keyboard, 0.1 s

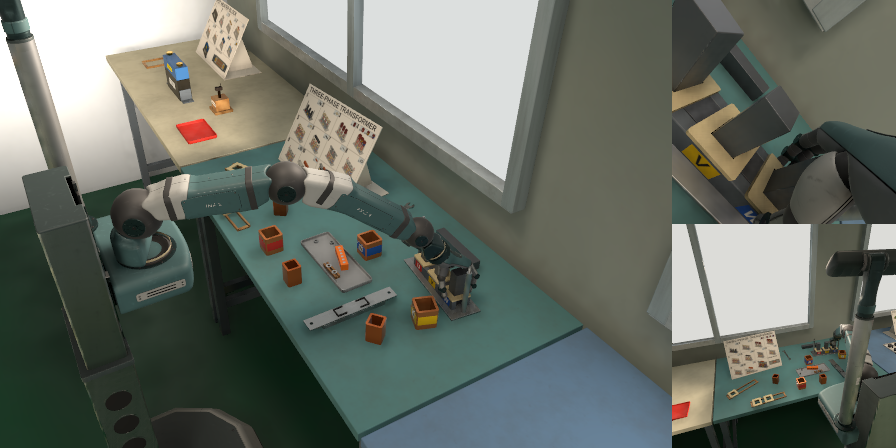R 315 1099 1212, 9 98 -19, 93 -1 37, 54, tips 15 11 124, 24 80 126, 7 81 126. Base. Camera 1994, 0 59 81, 100 1 0

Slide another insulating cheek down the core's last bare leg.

> z5 thumb 0 -2 0 index 0 2 0 middle 0 2 0
